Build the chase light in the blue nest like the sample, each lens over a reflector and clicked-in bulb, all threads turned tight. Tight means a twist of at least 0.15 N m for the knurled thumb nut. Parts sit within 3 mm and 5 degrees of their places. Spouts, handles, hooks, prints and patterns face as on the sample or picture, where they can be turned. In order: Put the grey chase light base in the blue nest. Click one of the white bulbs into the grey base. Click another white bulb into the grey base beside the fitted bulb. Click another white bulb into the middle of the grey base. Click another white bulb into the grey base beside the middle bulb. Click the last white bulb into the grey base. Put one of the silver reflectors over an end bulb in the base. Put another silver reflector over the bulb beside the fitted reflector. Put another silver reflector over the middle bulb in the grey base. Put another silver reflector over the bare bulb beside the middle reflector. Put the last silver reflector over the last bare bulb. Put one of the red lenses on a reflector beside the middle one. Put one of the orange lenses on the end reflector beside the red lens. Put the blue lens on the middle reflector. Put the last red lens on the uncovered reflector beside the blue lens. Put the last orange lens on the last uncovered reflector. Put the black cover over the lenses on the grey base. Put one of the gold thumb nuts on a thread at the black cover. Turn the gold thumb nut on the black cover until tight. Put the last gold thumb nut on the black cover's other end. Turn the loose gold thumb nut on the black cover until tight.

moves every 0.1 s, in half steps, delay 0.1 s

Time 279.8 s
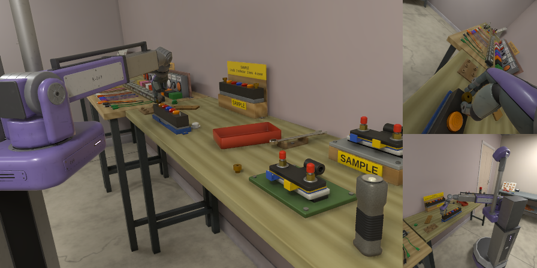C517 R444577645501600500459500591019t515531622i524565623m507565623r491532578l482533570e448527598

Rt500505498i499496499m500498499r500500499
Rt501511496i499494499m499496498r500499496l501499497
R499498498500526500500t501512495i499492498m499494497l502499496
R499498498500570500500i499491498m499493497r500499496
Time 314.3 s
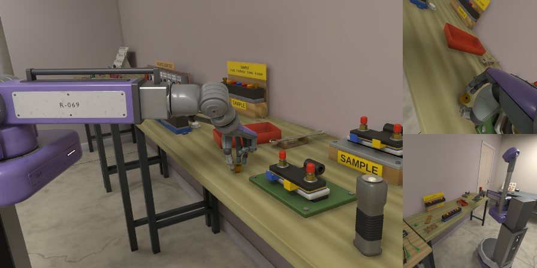C517 R518593468500600500559500581033t515524622i523572623m506572623r491532578l482532570e480542444

R499504498t500505500i500490500m500495500
Rt500504500i500496500m500495500
Rt500504500i500496500m500496500
Rt500503499i500499500m500498499
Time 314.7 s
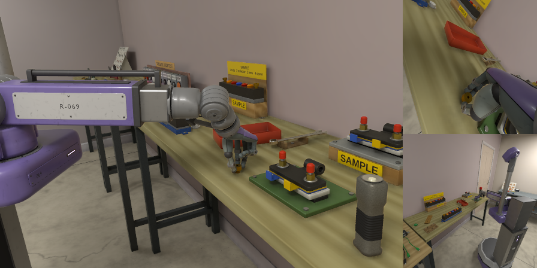C517 R518594468500600500559500581020t515530622i524565623m506564623r491532578l482532570e480542443

Rt501510497i499495499m500496498r500499497l501499498
Rt502516494i499492498m500493497r500499496l501499496
R498496499t502517494i499491498m499492497r500499496l502499496
R496480505t502517494i499489498m499491497r500499496l502500496
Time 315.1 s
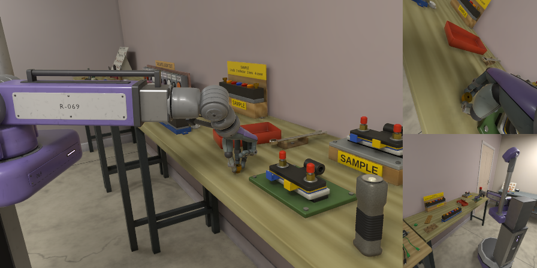C517 R518594468500600500559500581016t515532622i524564623m507563622r491531576l482532567e480542444

R495464517500502500500r500499496l502500496
R493460548500510500500r500499496l501499496
R491466578500520500500t501514495i498492498m500494498r500499496l501499496
R489474599500530500500t502517494i498492498m500493497r500499496l500499496
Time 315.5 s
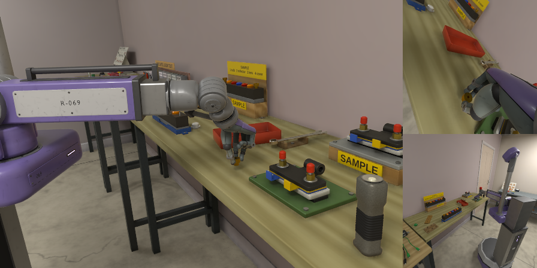C517 R518588475500600500563500578015t515532622i524562623m506562622r492530572l484531562e477536452

R486480604501534498500i498491498r500499496
R483480605501536498500r500499496l500500498
R482482603501538498500r500499496l500501498
R478482604500538500500
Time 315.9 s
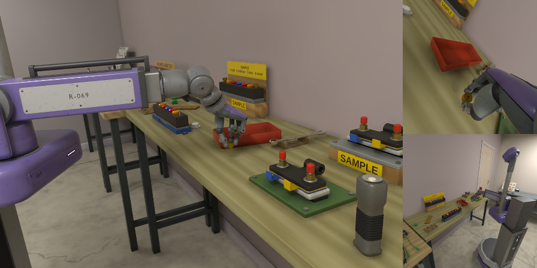C517 R515584496500600499580500560015t515532622i524563623m506562622r492528568l483530558e470533474

R473482605502536501500r500500496
R471482604502536499500
R468482601502536499500
R464480600502536499500
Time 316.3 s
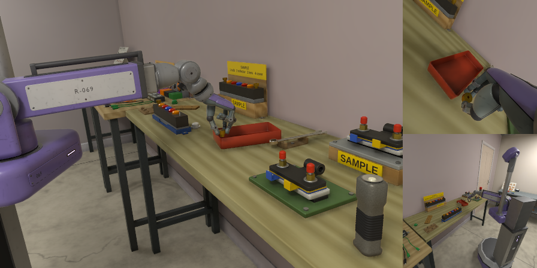C517 R510581519500600499593500537015t515532622i524562623m506562622r492528565l483531557e462531496

R460482599502536501500
R456482600502536501500
R452482597502536501500
R447480595500536500500
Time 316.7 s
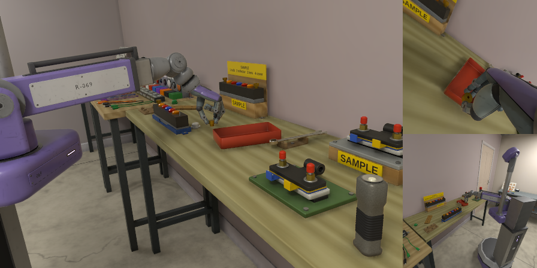C517 R501577540500600500599500512015t515532622i524562623m506562622r492528565l483531557e454528519

R446480591500536500500
R443482586502538501500
R443484580502538501500
R442484575499538502500
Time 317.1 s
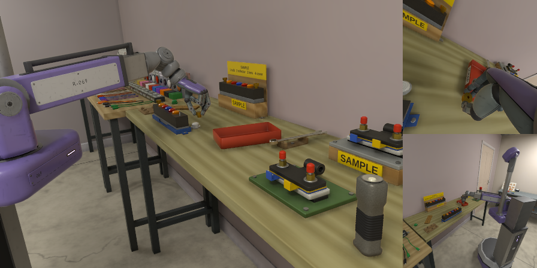C517 R490574559501600500599499485015t515532622i524562623m506562622r492528565l483531557e445525542

R443484571499536502500
R444486568502534501500
R448490560502528501500
R460496547499516502500
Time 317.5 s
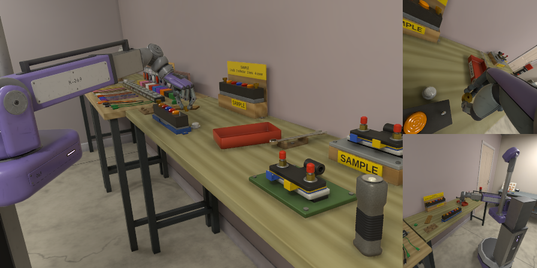C517 R478571574501600500592499461015t515532622i524562623m506562622r492528565l483531557e437523561

R473502532
R486504515
Rt501512496i499493499m500496499r500501498
hold
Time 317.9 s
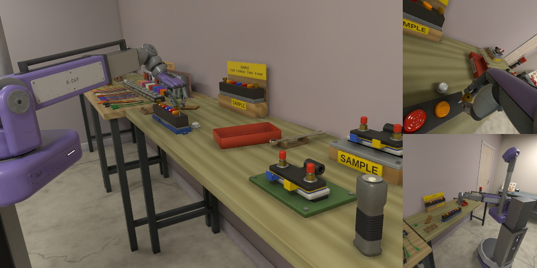C517 R473572580500600500590500457015t515532622i524562623m506562622r492528565l483531557e435523566

hold
hold
hold
R501498498500502500500
hold
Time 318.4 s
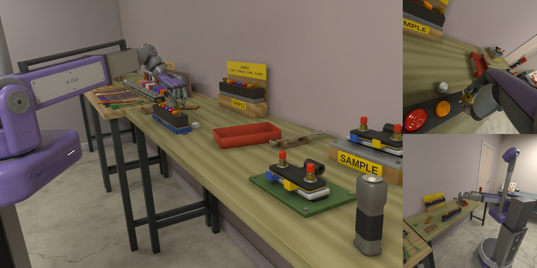C517 R473572580500600500590500457016t514532622i524562623m506562623r492529564l483531557e435523566

hold
hold
R501500498
R503504497
R503508497
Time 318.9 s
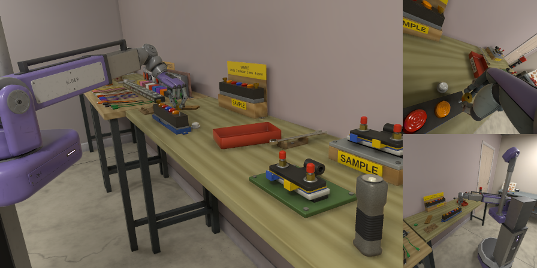C517 R473572580500600500590500456016t514532622i524562623m506562623r492529564l483531557e435524566

R501510498
R501510498
R501510498
R501508498t502511496
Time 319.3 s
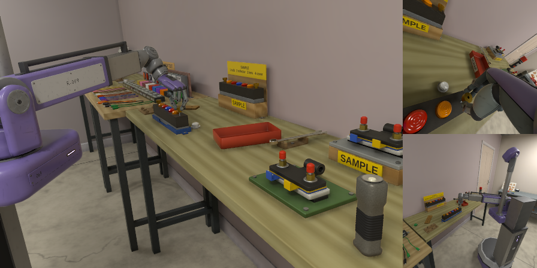C517 R473575580500600500590500456016t514531622i524562623m506562623r492529564l483531557e435526566

R501508498
R501508498
R501508498t502513496
R501504498
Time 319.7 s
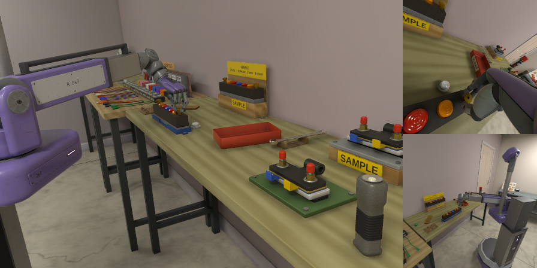C517 R473576580500600500590500456016t514531622i524562623m506562623r492529564l483531557e435527566

R501498498t503515495
Ri498493498m501495498
hold
hold
hold
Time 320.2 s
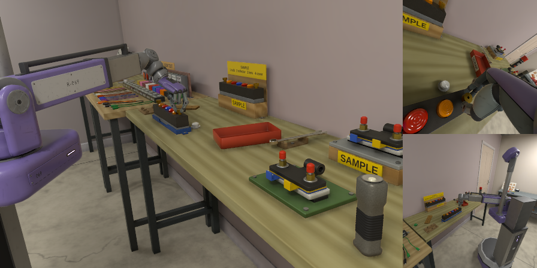C517 R473576580500600500590500456016t515531622i523562623m507562623r492529564l483531557e435527566

hold
R501498498500540500500t503516494i499492498
R501498498502576501500t502513496i499494499m499496498
R502498501500580500500t500504499i500498500m500499500r500500499
R501498498500554500500t500499500i499500500m500499500r500499500
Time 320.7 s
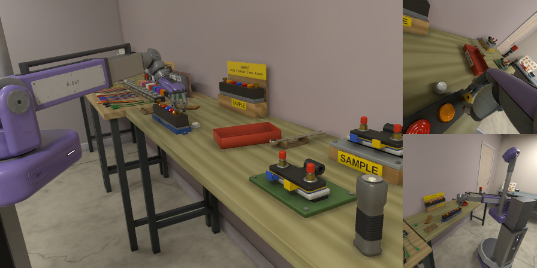C517 R473576580500600501570500429016t514531622i523563623m506562623r492529564l483531557e441527575

R501500498500490500500i500501500m501500500r499500500
R499500498500426500500t501499500m500500499r500500499
R497498497500392500500t501499500i500501500m500501500r500501500
R499500498500384500500t500497500i500503500m500504500
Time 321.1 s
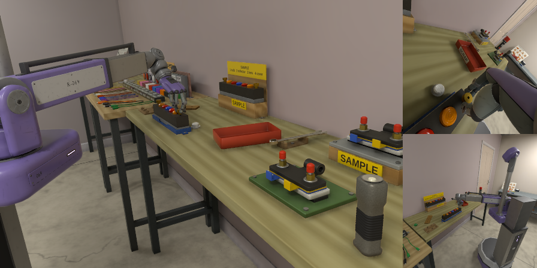C517 R473576580500600500583500444020t515529622i523564623m507563623r492529565l483531557e436527567

R501500498500384500500t500496500i500506499m500508500r500500503l500500503
R499498498502384501500i500506499m500508500r499501507l500500505
R499498498502384499500i500503499m500504500l499500509
R499498496502384499500l500500505
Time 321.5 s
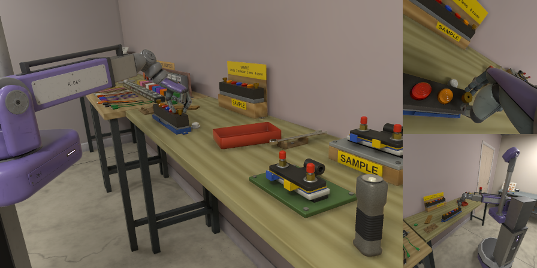C517 R473577580499600499597501524030t514526622i523570623m507570623r492529569l483531560e435527546

R501498496502384501500m500499500r500501503l500501507
R503496497504386501500r500501503l500501506
R503496497504384501500r500501503l500501506
R501498496504386501500t501502500i501502501m500498500r500501504l500501504
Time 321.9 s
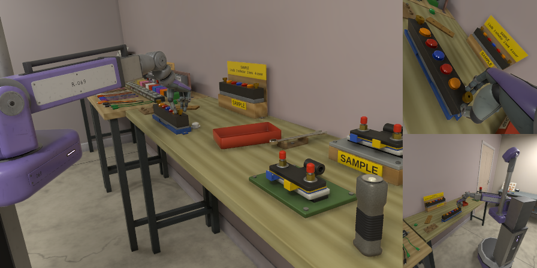C517 R473577579500600499549501587030t514525622i523570622m507570623r492531575l482531568e449527534

R502498499504402501500t501505500i501498501m500495500
R502496499501428502500i500494500
R501496498501458502500t500504500m500495500
Rt500504500i500493499m500495500
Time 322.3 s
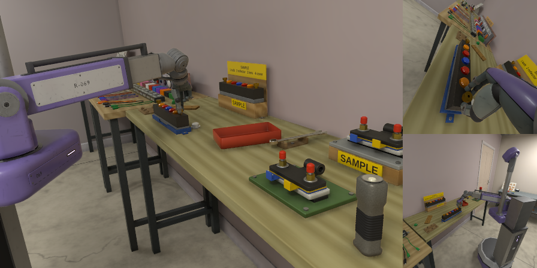C517 R474576579501600500489500599022t515529622i524567623m507566623r492532578l482532570e463527534

Rt500504500m500498500
Rt500499500i500499500
R499498498500508500500t501506498i499499500m499495498r500499498l501500499
R499500498498546499500t501513495i499495499m499492497r500499496l501499497
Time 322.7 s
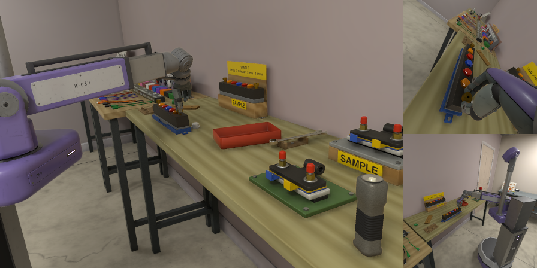C517 R473576579500600500487500599019t515530622i524564623m507565623r492532578l482532570e463527534

R499500498498588499500t502518493i499492498m499490496l502499496
R496498499500610500500t501516494i499492498r500499496l502499496
R498498499501618498500i498491498m500489496r500499496l502499496
R498498499501616498500r500499496l501499496
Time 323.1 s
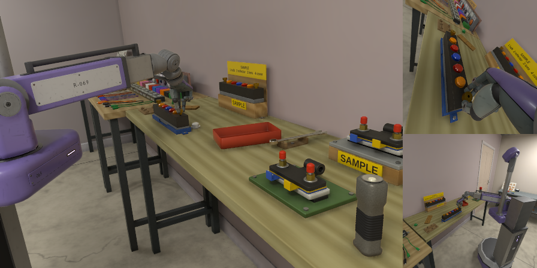C517 R473577579499600499546501589016t515533621i524563623m506564623r492531575l483531566e446527535

R498498499501616498500r500499496l501499496
R498498499501616498500r500499496l501499496
R500498500499618498500r500499496l501500497
R500498500499618498500i499492498r500499496
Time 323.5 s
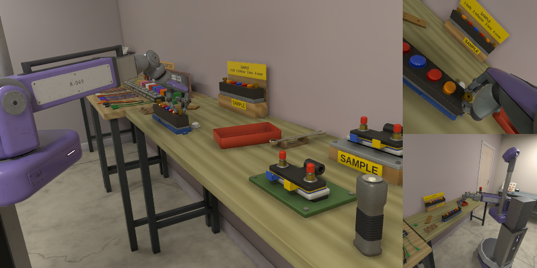C517 R473577579499600500597501526016t515533621i523563623m507564623r492529570l484530561e434527549

R500498500499616498500t501512496i499494499m499492497
R501498498498618499500t500504499i500498500m500497499r500500501l500500501
R502498499498614499500t501500500i500501500m500501500
R502498499498596499500t500500499i500501500
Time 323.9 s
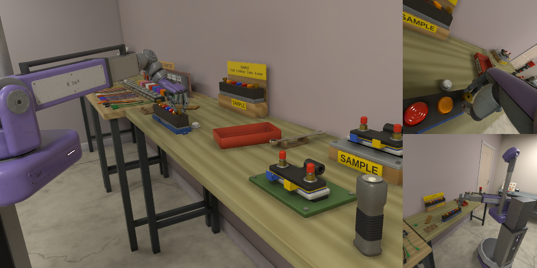C517 R473577580500600501584501446017t515531622i524563623m506564623r492529569l484530560e438527570

R500498500498566499500t500500499i500502500m500502500
R501498498498496501500i500502500
R501498498499428502500t501498500i500505500m500503500
R499498496500390500500t501496501m500504500
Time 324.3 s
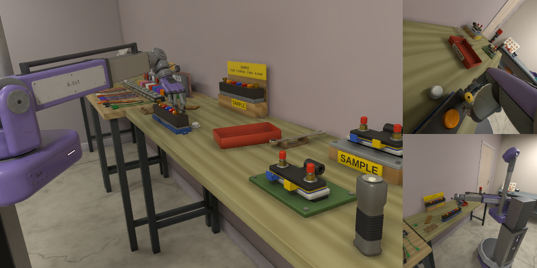C517 R473577580500600500570500428021t515530621i524565623m507566623r492529570l484530560e439527572

R497498497500382500500t500496500
R499498498501382498500
R499498498502384499500t500499500r500501503l500500503
R499498496502382501500l499502506
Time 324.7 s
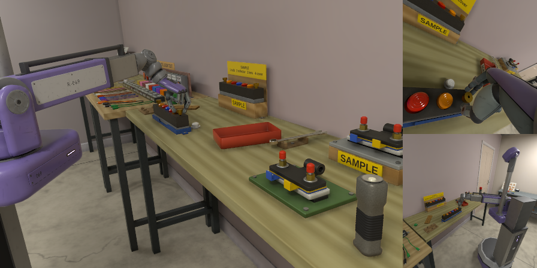C517 R473577580500600499600500503028t515526621i524569623m507570623r492529570l484530560e434527551

R501496496502382501500r499501503
R501496496502386499500r499501503l499501505
R501496496504386499500r499501503l500500504
R502498499504384501500r500501503l500500504
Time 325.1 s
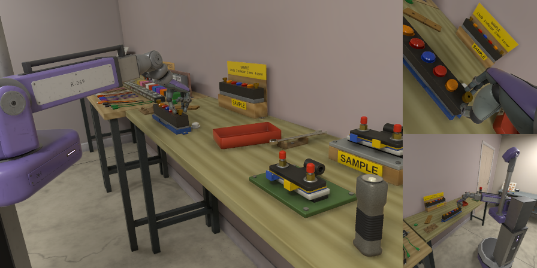C517 R473577579500600498565501576028t515526622i524569623m507570623r492530575l482531566e444527535

R502498499502388501500i500497500m500497500r500501503l500502504
R502496499504404501500t500504501i500494500m500494500
R501496498503428503500m500494500l500501502
R501496498501458502500t500504500i500494499m500494499
